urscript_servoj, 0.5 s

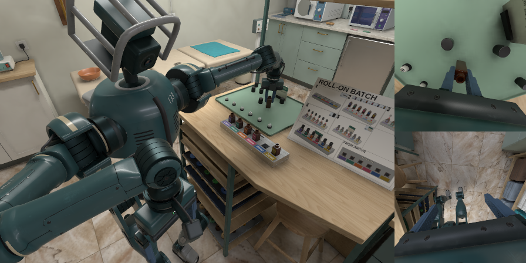R joints 113 53 -91 120 -70 98 -112, 366 -199 232, 0 0 -100, 0 -100 0, 110. L joints 113 53 109 61 57 66 15, 159 758 57, 0 -1 -100, 87 49 -1, 25. Torso joints 440. Base. Camera 580 -348 685, -53 60 -60, 77 64 -4
servoj([1.9661, 0.9326, -1.5931, 2.0899, -1.2175, 1.7076, -1.9623]) # right
rq_move(0) # right
servoj([1.9755, 0.9169, 1.9015, 1.0734, 0.9945, 1.1594, 0.2611]) # left
rq_move(197) # left
set_torso([0.440])
set_base([0.000, 0.000, 0.0000])

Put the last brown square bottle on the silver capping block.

servoj([1.9657, 0.9328, -1.5933, 2.0891, -1.2179, 1.7075, -1.9632]) # right
servoj([2.0923, 0.6467, 1.7555, 1.3931, 1.0350, 1.1914, 0.3314]) # left
rq_move(255) # left
set_base([0.000, 0.000, 0.0001])
